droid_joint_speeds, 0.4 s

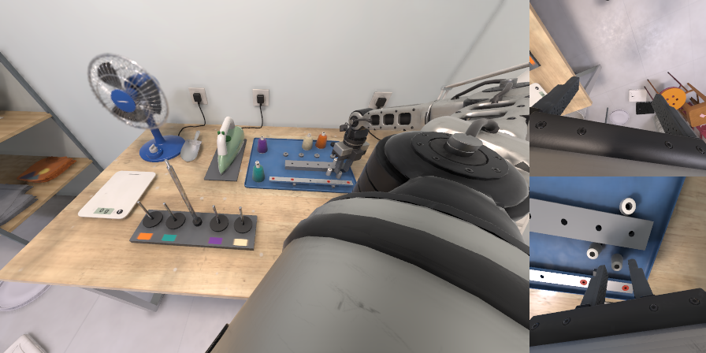R joints 89 110 -117 81 -85 62 3, 178 -652 49, 0 0 -100, -53 -85 0, 32. L joints -18 128 30 93 126 -94 20, 400 367 396, 0 0 -100, 0 100 0, 110. Torso joints 445. Base. Head -51 45. Camera 91 -63 520, 44 -55 -71, -78 -63 0

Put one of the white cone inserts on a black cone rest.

[-0.01, -0.09, -0.17, -0.07, 0.08, -0.17, -0.02, 0.71, 0.00, 0.00, 0.00, 0.00, 0.00, 0.00, 0.00, 0.00, 0.000, 0.000, 0.000, 0.000, 0.00, 0.00]
